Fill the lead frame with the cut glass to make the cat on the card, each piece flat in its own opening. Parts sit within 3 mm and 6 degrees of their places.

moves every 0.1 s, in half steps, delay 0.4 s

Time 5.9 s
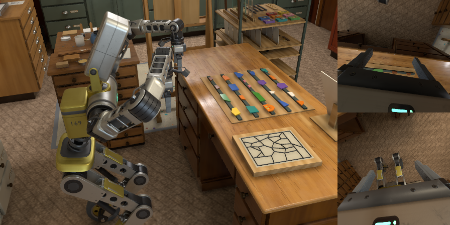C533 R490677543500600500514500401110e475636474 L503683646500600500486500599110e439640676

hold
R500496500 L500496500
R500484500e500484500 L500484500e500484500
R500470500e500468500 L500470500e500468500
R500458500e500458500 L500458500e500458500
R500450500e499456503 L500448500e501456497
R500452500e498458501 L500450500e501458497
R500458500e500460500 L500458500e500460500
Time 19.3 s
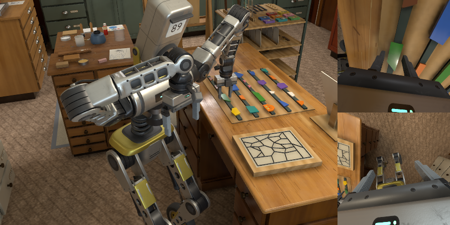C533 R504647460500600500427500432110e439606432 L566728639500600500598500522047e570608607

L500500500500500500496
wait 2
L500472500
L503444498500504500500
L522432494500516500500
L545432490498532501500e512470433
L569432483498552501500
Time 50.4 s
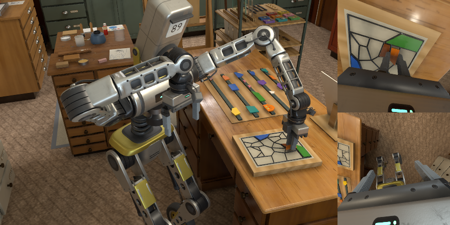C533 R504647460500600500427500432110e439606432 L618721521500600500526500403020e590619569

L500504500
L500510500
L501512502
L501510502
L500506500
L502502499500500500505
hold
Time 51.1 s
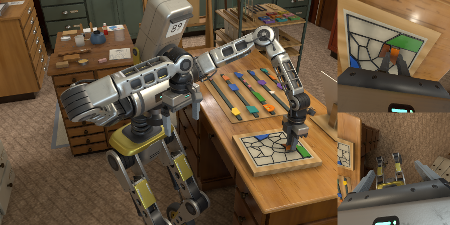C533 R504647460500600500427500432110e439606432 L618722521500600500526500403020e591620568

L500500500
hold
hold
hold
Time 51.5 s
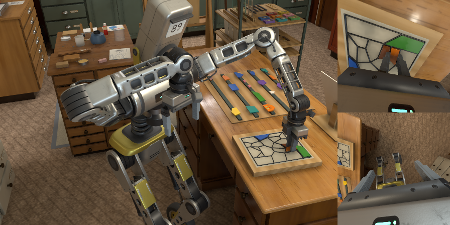C533 R504647460500600500427500432110e439606432 L618724522500600500526500403025e591621568

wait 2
L500486500
L499474503
L498474524500494500500
L500480551502486499514
L502486582502478499500
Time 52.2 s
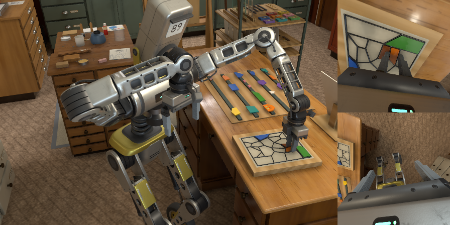C533 R505647460500600500427500432110e439606432 L618723522500600500526500403025e591620568

L500490604500472500500
L500494620500470500500
L500498627500470500500
L497500631501470502500
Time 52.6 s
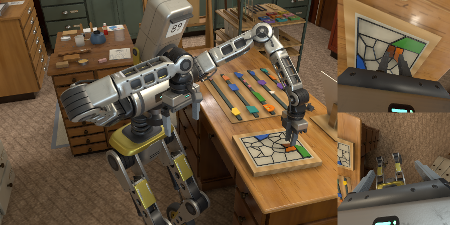C533 R505647460500600500427500432110e439606432 L618718529500600500533500406039e588616578

L498502633501470502500
L497500634502470499500
L492500634502470499500
L482498633503468501500
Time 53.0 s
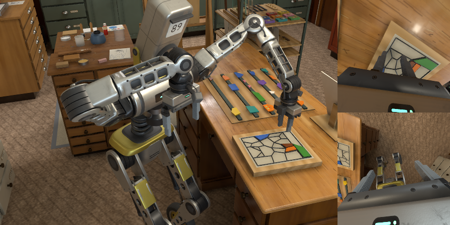C533 R504647460500600500427500432110e439606432 L618717555500600499553499415039e580614598

L475498632503468501500
L466498628502470499500
L457500625500470500500
L445500620501470502500
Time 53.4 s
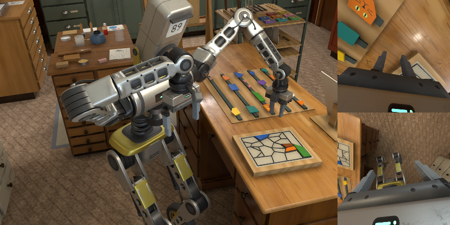C533 R504647460500600500427500432110e439606432 L616717584500600499571499429039e570610610

L438500617503470501500
L432500614503470501500
L431500612500470500500
L432500614500468500500
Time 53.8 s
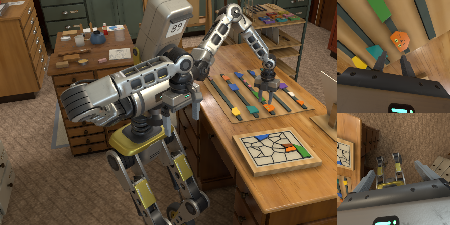C533 R504647460500600500427500432110e439606432 L607717611500600499585499448039e559607617

L430500615501468502500
L429500613501470502500e447516533
L431498612503470501500e446522534
L431500612501470502500e453526530
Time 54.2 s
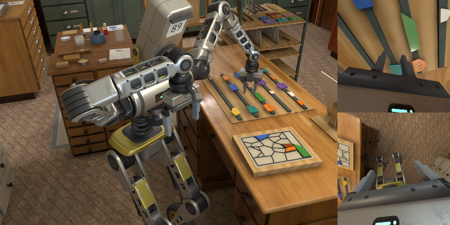C533 R504647460500600500427500432110e439606432 L592717635501600499595499468039e547606623

L431500612501470502500e459532529
L431502612500470500500
L432502609500470500500
L440508600503474501500
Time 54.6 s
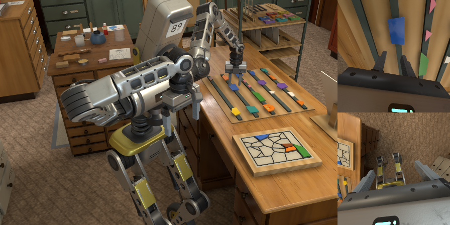C533 R504647460500600500427500432110e439606432 L577717660500600500600500491039e535611630

L448512586503480501500
L462512562501488502500
L475508540501494502500
L490504519
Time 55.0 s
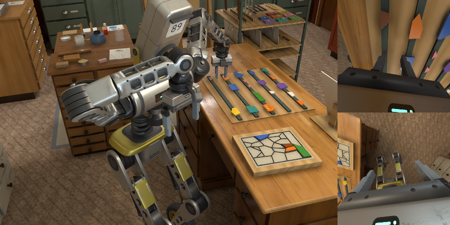C533 R504647460500600500427500432110e439606432 L562718684500600499599500514039e528621637

hold
L500500500
L500500500
hold
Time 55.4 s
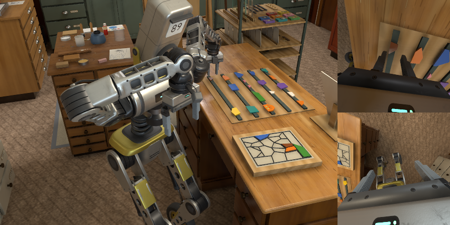C533 R504647460500600500427500432110e439606432 L554720695500600500598500522039e527629639

hold
L500516500500498500500
L498534501
L498538501
L498530501
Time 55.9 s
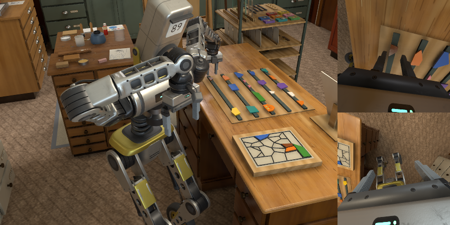C533 R504647460500600500427500432110e439606432 L554720696500600500598500522039e527628639

L498518501
hold
hold
L502500499500500500481
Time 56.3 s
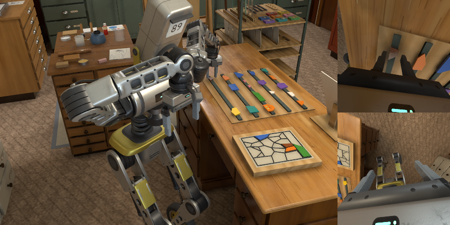C533 R504647460500600500427500432110e439606432 L554727696500600500597500522039e527633641

hold
L500500500
hold
hold
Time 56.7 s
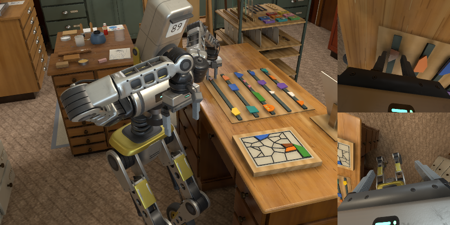C533 R504647460500600500427500432110e439606432 L554728696500600500597500522034e528634641

L500500500500500500496
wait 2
L500484500
L502470496500502500500
L511464480500514500500
L525468460499530498500
L539470436500548500500
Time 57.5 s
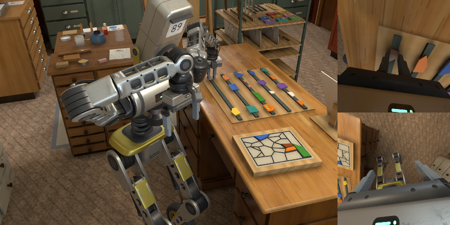C533 R504647460500600500427500432110e439606432 L554728696500600500597500522022e527633641

L551474417500562500500e499444478
L560484405500568500500
L565492397499568498500
L568498394497568499500
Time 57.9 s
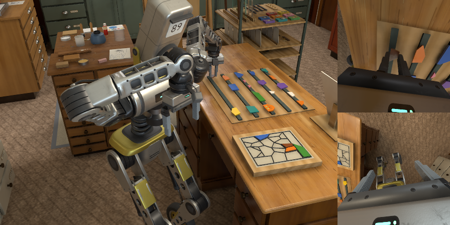C533 R504647460500600500427500432110e439606432 L557720690500600500600500507022e527623637

L566500395498568501500
L566500395500568500500e529484486
L566500395499568498500
L566500395499568498500
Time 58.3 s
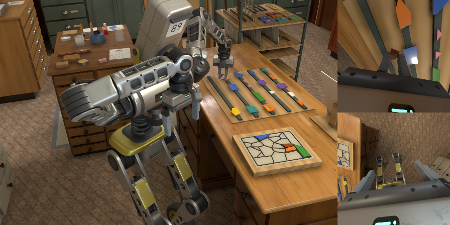C533 R504647460500600500427500432110e439606432 L571717669500600501590500457022e531613633

L566500395500568500500
L566500395498568501500
L566500395498568501500e547516493
L565502393500568500500e548524495
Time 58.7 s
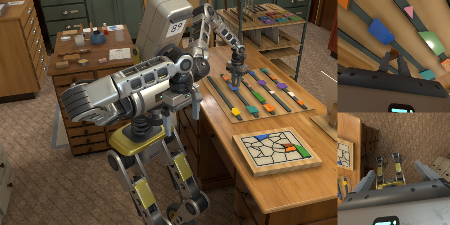C533 R504647460500600500427500432110e439606432 L586717646500600500557500418022e538610629

L562502392500568500500
L557500391500568500500
L550500388499568498500
L541500384499568498500
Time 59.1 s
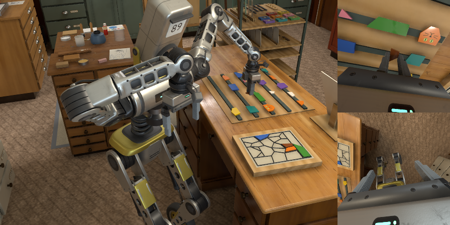C533 R504647460500600500427500432110e439606432 L600717623500600500509500400022e549613627

L533500381500568500500
L524500378500568500500
L517500377498568501500
L508502378498568501500
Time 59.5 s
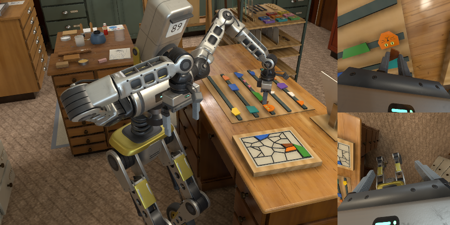C533 R504647460500600500427500432110e439606432 L612717599500600500458500409022e561621625

L501506379500566500500
L496512389499556498500
L495516404499544498500
L496514429500528500500
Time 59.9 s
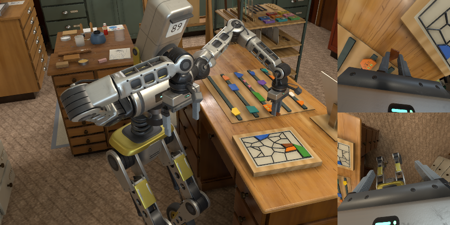C533 R504647460500600500427500432110e439606432 L617717572500600500418500442022e574636620

L496512454500514500500
L499508478
hold
L500500500500500500500
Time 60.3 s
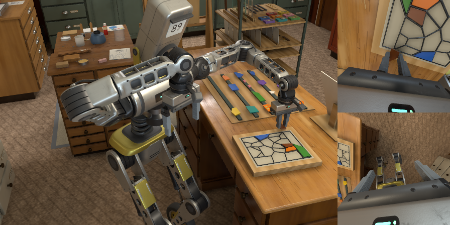C533 R504647460500600500427500432110e439606432 L616720550500600500402500478022e582659612

hold
hold
hold
hold
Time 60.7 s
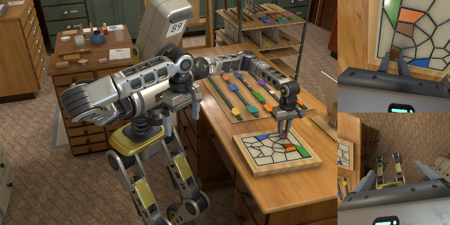C533 R504647460500600500427500432110e439606432 L616721545500600500402500481022e583662610

L498506501
L497514499
L499516498500502500500
L500514500
L500508500
L500504500500500500510
L500502500500500500505
hold
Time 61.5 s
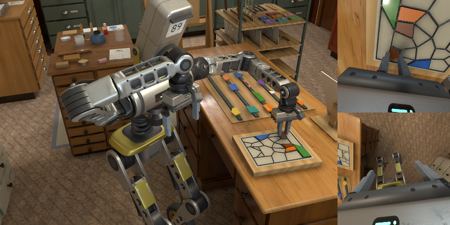C533 R505647460500600500427500432110e439606432 L616723545500600500402500482022e583663609

hold
hold
hold
hold
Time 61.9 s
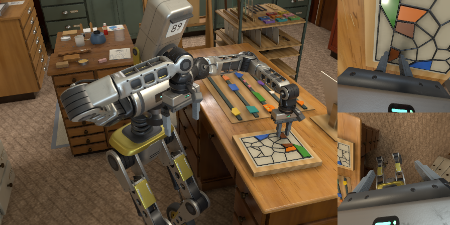C533 R504647460500600500427500432110e439606432 L616724545500600500402500482027e583663609

hold
L500486500
L500474504
L502472524
L505478548500500500522
L506482578
L508486602e459384545
